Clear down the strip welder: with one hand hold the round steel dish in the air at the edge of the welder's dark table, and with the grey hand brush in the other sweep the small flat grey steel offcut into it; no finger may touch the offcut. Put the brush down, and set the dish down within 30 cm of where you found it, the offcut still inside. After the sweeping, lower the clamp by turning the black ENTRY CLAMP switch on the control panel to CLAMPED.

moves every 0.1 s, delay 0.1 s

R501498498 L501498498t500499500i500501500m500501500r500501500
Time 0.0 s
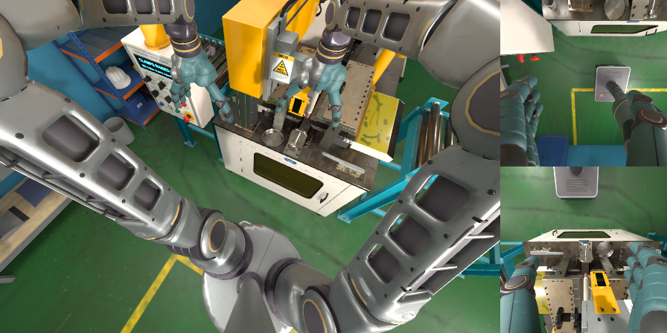C563 R558648391500600500412500548202t500381732i537616735m500616735r463616735e571535282 L450645394501600499588499452202t500620732i537383734m500383734r463383734e423523290

R503501497500502500500t500506500i500494500m500494500r500494500 L502501499t500494500i500506500m500506500r500506500
R506506496500505500500t500511500i500489500m500489500r500489500 L505505500501500500500t500488500i500512500m500512500r500512500
R513515494501510501500t500511500i500489500m500489500r500489500 L510513503502501499500t500489500i500512500m500512500r500512500
R521523492501516501500t500509499i500489499m500489499r500489499 L516521506502502499500t500491500i500511500m500511500r500511500
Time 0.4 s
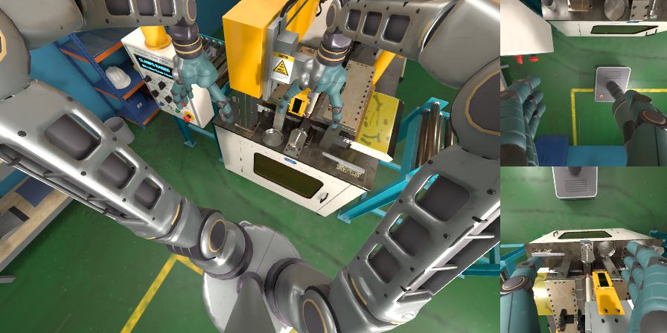C563 R560650390500600500415500552190t500389733i537607735m500607735r463607735e571535282 L452647394501600500588499452189t500611732i537393735m500393735r463393735e423523291

R528531489501522502500t500507500i500489500m500489500r500489500 L523532509503502498500t500493500i500504500m500504500r500504500
R532536489501525502500t500506500i500489500m500489500r500489500 L529540513504502498500t500494500i500504500m500504500r500504500
R534538488501527502500t500506500i500488500m500488500r500488500 L532545514505503497500t500503500i500501500m500501500r500501500
R533538488502527502500t500507500i500489500m500489500r500489500 L534547515506503497500t500496502i500506501m500506501r500506501
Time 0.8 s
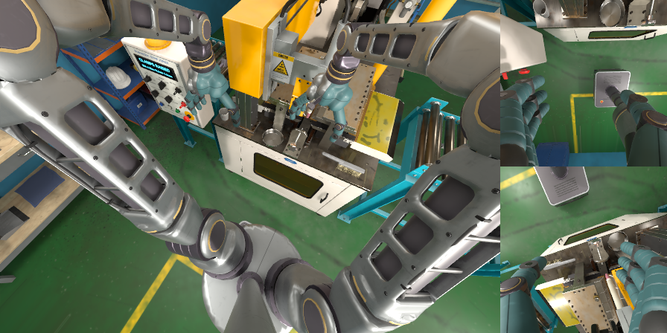C563 R571665386498600501436498577167t500398733i537594735m500594735r463594735e574536281 L461662399503600503586499449173t500602733i537401735m500401735r463401735e426525300

R532538487502526502500t500508499i500489500m500489500r500489500 L533548514506503496500t500499500i500502500m500502500r500502500
R533537486501526502500t500509499i500488500m500488500r500488500 L533548514507503496500t500495499
R533537487501526502500t500509499i500488500m500488500r500488500 L533548514507503496500t500494500i500501500m500501500r500501500
R532538487501526501500t500510500i500488500m500488500r500488500 L534548514507503496500t500487502i500506501m500506501r500506501
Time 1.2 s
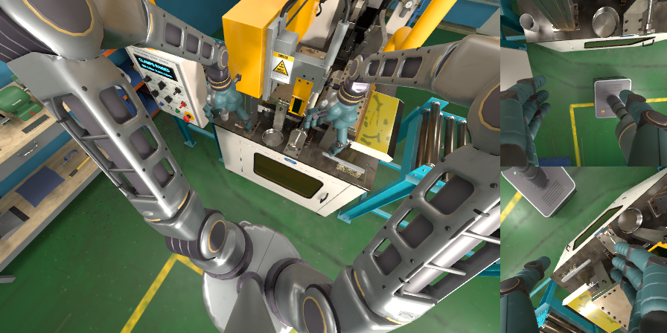C563 R584681382496600504472495596143t500408732i537579735m500579735r463579735e578537282 L475683406507599509584499445168t500600733i537403735m500403735r463403735e431529315

R533540488501526501500t500510500i500488500m500488500r500488500 L534548515506503496500t500501500i500500499m500500499r500500499
R534541489501526501500t500511500i500488500m500488500r500488500 L533548515506503496500t500496500i500503500m500503500r500502500
R536542492502526501500t500511500i500488500m500488500r500488500 L533547515506503496500t500506498i500496499m500496499r500496499
R537544494502524501500t500512500i500488500m500488500r500488500 L533546514506503497500
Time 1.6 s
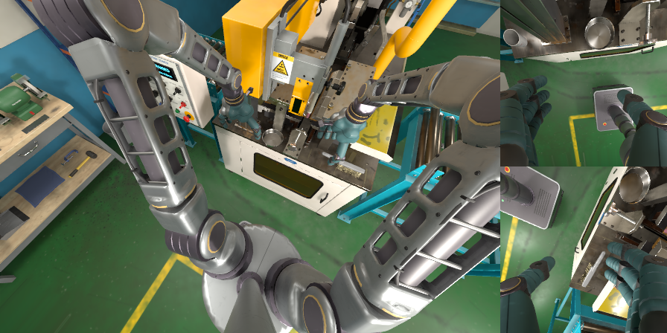C563 R598699377496600506511494599117t500419732i537564735m500564735r463564735e582541286 L489704413512598514581499442160t500595733i537406735m500406735r463406735e438536332

R536544498502522501500t500512500i500488500m500488500r500488500 L532545515506502497500
R536544502501519501500t500511500i500488500m500488500r500488500e512529529 L532544515506502497500i500499500m500499500r500499500
R535543507501515500500t500512500i500488500m500488500r500488500e513533530 L530542516505502497500
R533542512501511500500t500512500i500488500m500488500r500488500e516536528 L529541517504502498500
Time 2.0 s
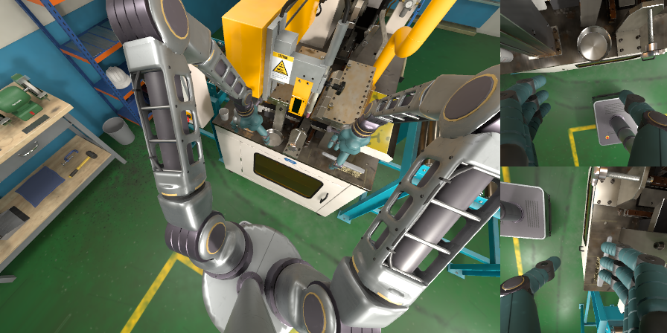C563 R613719378496600508541494591089t500432732i537549735m500549735r463549735e587551295 L502724420516597519579499439167t500599732i537403735m500403735r463403735e450547348

R530540515502507499500t500512500i500495500m500495500r500495500 L528539517504501498500
R529537519502503499500t500512500i500495500m500495500r500495500 L528537518
R528535522t500512500i500496500m500496500r500496500 L527535519
R527535523t500512500 L526535520
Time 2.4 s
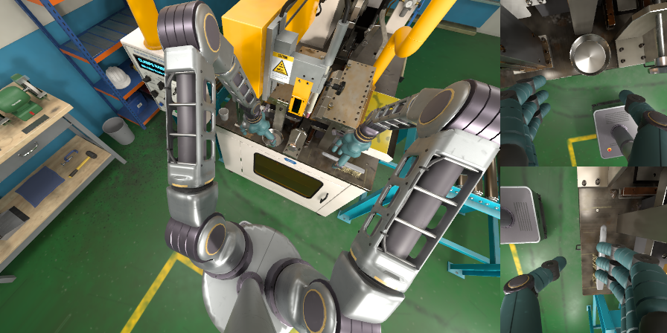C563 R626736385496600508550495587066t500446732i537540735m500540735r463540735e594566306 L514741428518596521578499437168t500599732i537403735m500403735r463403735e463559361

R525534523t500507500i500499500m500499500r500499500 L525532519
R522531521t500505499i500497499m500497499r500497499 L522528517
R518523517t500502500i500499500m500499500r500499500 L517521512
R512514510t500503500i500499500m500499500r500499500 L511513507
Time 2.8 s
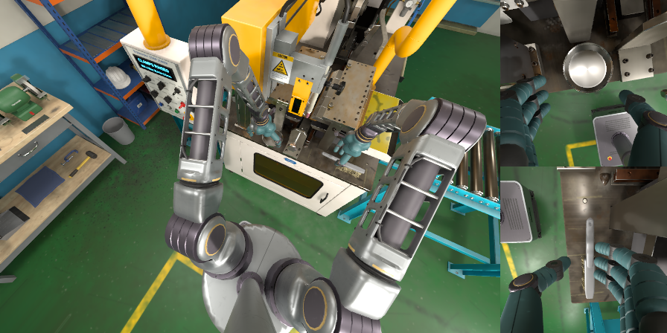C563 R636750393496600508550495587054t500455732i537537734m500537734r463537734e600584313 L523755435518596521578499438168t500599732i537403735m500403735r463403735e473573369

R506505505t500508498i500496499m500497499r500497499 L505505503
Rt500502500i500501500m500501500r500501500 L501499501
Rt500502500i500499500m500499500r500499500
Ri500503501m500502501r500502501 L500498499
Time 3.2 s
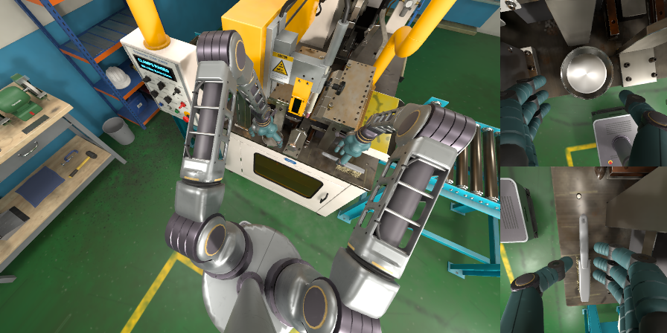C563 R639754396497600509549494587048t500460731i537536734m500536734r463536734e603590315 L525757437518596522578500438168t500599732i537403735m500403735r463403735e477577371

hold
hold
hold
R500497499 L500497498
R500496499
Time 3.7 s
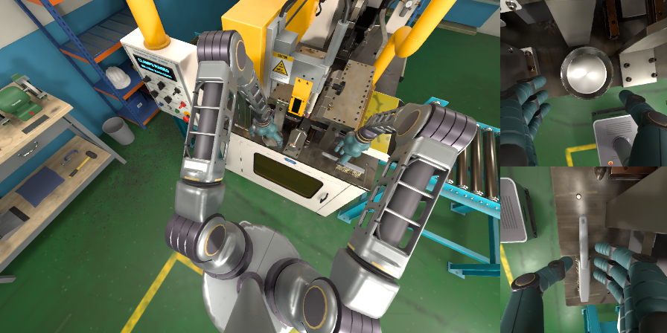C563 R638754396497600510549493587049t500460731i537538735m500537735r463537735e602589315 L525758437518596523578500438168t500599732i537403735m500403735r463403735e477577371

L500497499
hold
hold
R499500500 L504499502e497508505
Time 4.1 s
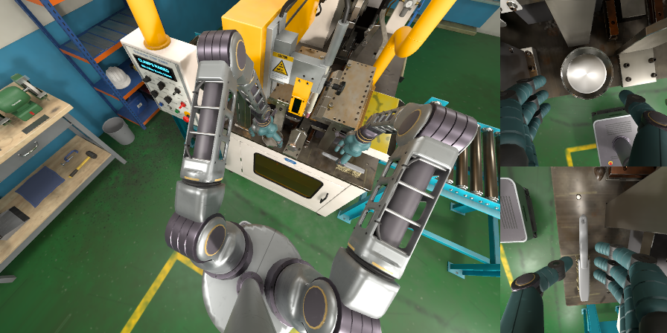C563 R638753396497599510549493587049t500460731i537538735m500537735r463537735e602589315 L525757437518596523578500438168t500599732i537403735m500403735r463403735e477577371

R498502501 L508500507e499512507
R497505503 L515503514
R497508505 L521506517
R497511504 L519511516501501500500
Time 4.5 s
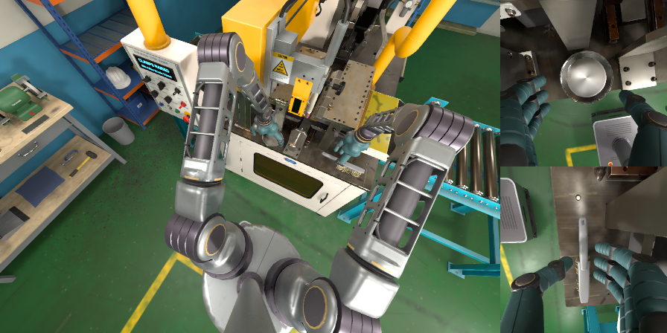C563 R638754397497600510549493587049t500460731i537538735m500537735r463537735e602591316 L529758441518596522578500438168t500599732i537403735m500403735r463403735e477580373

R498511501 L513516511
R499509499 L507518505
R499508499 L502517501
R499507498 L499515498
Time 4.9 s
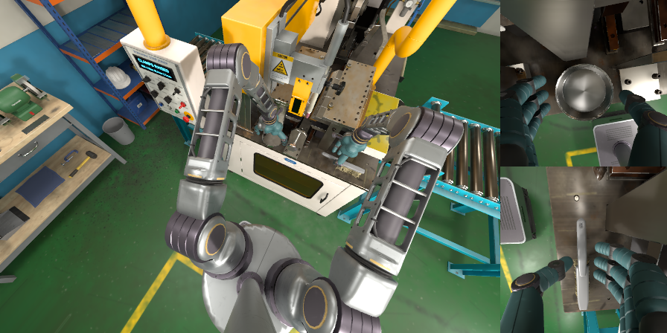C563 R637759398497600509549493587049t500460731i537538735m500537735r463537735e602595318 L535765446518596522577500437168t500599732i537403735m500403735r463403735e481589376

R500504499 L499512498
L500506499
hold
R500498498
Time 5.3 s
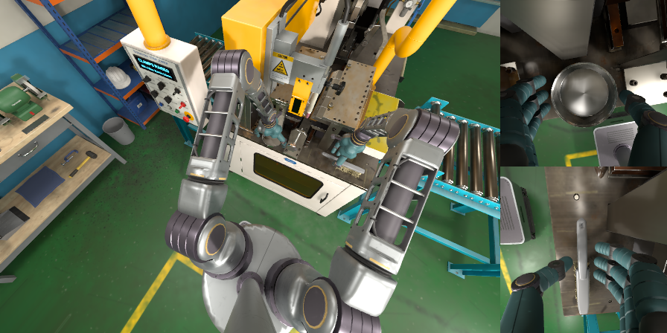C563 R637762398497600510549493587049t500460731i537538735m500537735r463537735e602597318 L535771446518596523578500437168t500599732i537403735m500403735r463403735e483593377

hold
hold
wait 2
R499498498
hold
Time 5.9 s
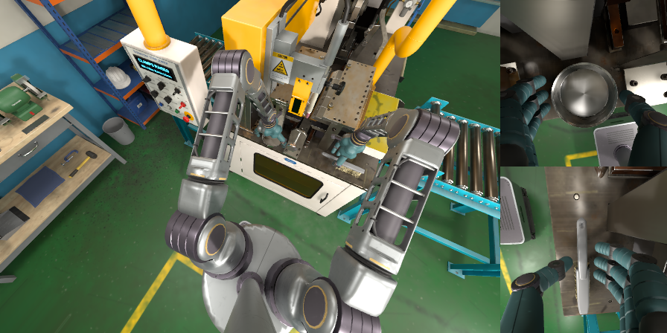C563 R637762398497599510549493587049t500460731i537538735m500537735r463537735e602597318 L535771446518596523578500437168t500599732i537403735m500403735r463403735e483593377

R500498498
hold
hold
R500499499t500504501i500495500m500495500r500495500 Lt500494500i500505500m500505500r500505500
L500499498
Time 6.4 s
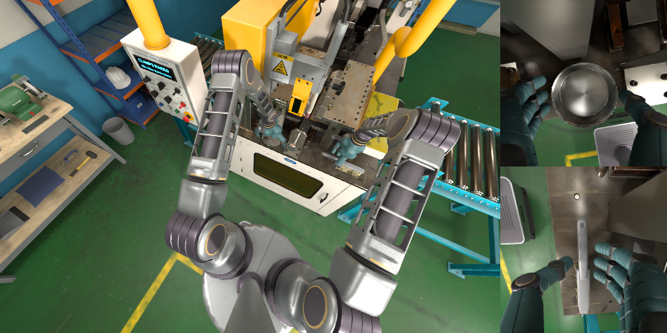C563 R637762398497599510549493587049t500460731i537538735m500537735r463537735e602596318 L535771446518596523578500437168t500599732i537403735m500403735r463403735e483593377

R499500499t500504500i500494500m500494500r500495500 L500500498i500505500m500505500r500505500
R500500499t500505500i500495500m500495500r500495500 Li500505500m500505500r500505500
Rt500506500i500495500m500495500r500495500 L500500499i500505500m500505500r500505500
R500499498i500495500m500495500r500495500 Lt500498500i500505500m500505500r500505500
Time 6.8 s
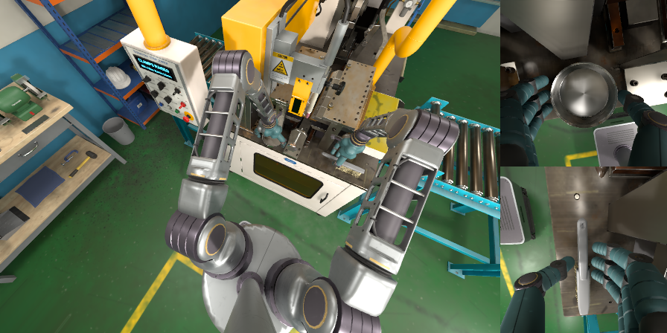C563 R637763398497600510549493587037t500465732i537531735m500530735r463531735e602597318 L535771446518596523578500437156t500594732i537410735m500410735r463410735e483593377

Rt500505500i500495500m500495500r500495500 Lt500497500i500505500m500505500r500505500
Rt500505500i500495500m500495500r500499500 Lt500496500i500505500m500505500r500505500
Rt500505500i500495500m500495500 Lt500496500i500505500m500505500r500505500
Rt500501500i500495500m500495500 Lt500496500i500505500m500505500r500505500
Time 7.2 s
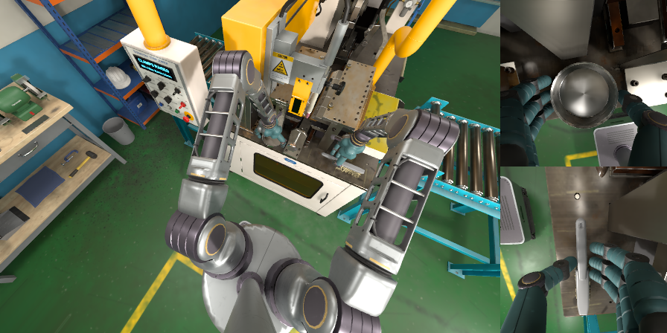C563 R637763398497600510549493587025t500471732i537525735m500524735r463527735e602597318 L535772446518596523578500437147t500591732i537416734m500416734r463416734e483594377

Rt500499500i500495500m500495500 Lt500496500i500505500m500505500r500505500
Ri500494500m500495500 Lt500495500i500505500m500505500r500505500
Ri500494500m500494500 Lt500501500i500505500m500501500r500505500
R500499499i500494500m500500499 Lt500501500i500505500r500505500
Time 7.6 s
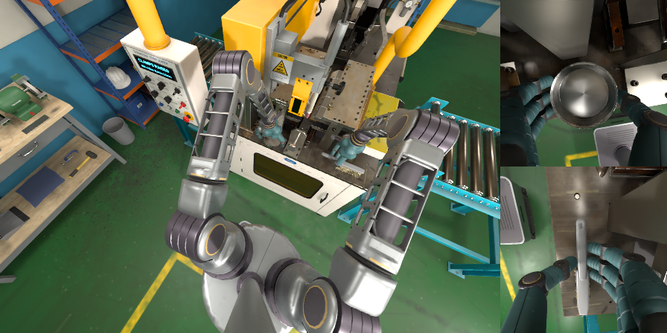C563 R637763398497599510549493587020t500471732i537519735m500519735r463528735e602597318 L535772446518596523578500437140t500588732i537422734m500420734r463422734e483594377

Rt500502499i500499499m500499499r500499499 Li500501500r500505500
Rt500510496i500497498m500496498r500495498 Lr500505500
Rt500518494i500494497m500491497r500491497 L500498499r500505500
Rt500522492i500490496m500488496r500489497 Lr500505500
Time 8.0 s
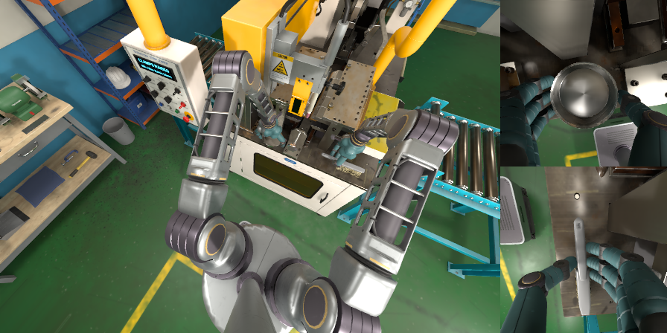C563 R637763398497600510549493587018t500472731i537516734m500518734r463527734e602597318 L535772446518596523578500437142t500590732i537423734m500419734r463428734e483594377

Rr500489497 Lr500505500
Lr500505500
Lr500505500
Lr500501500
Lt500485500i500505500m500505500r500503500
Lt500476500i500509500m500509500r500507499
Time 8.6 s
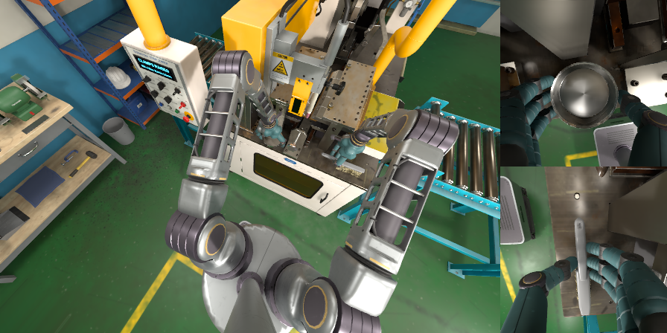C563 R637763398497600510549493587016t500473731i537516734m500518734r463527734e602597318 L535772446518596523578500437142t500590732i537423734m500419734r463433734e483594377

R500497499 L499495498t500470499i500513500m500513500r500512499
R500495499 L498490498500500499500t500473500m500514500r500513499
R500492498 L496483496499500498500t500475500i500514500
R499489498 L493478491499500497500
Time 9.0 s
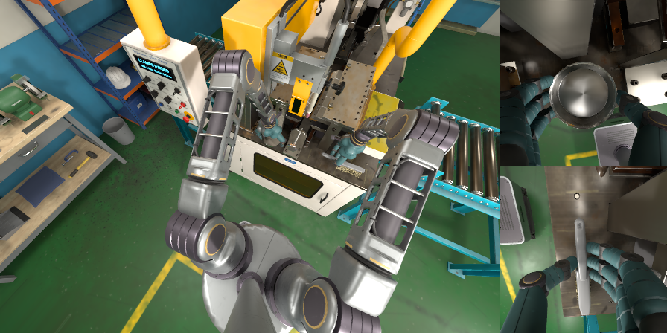C563 R637763398497600510549493587016t500473731i537516734m500518734r463527734e602597318 L535771446519596523578500437137t500585731i537423734m500419734r463433734e482592377

R499486498500499500500 L489477480499501497500
R500484497500498500500 L485482468498501496500
R501485493500495499500 L480490458497500496500
R501488489500492499500 L478496454497500496500
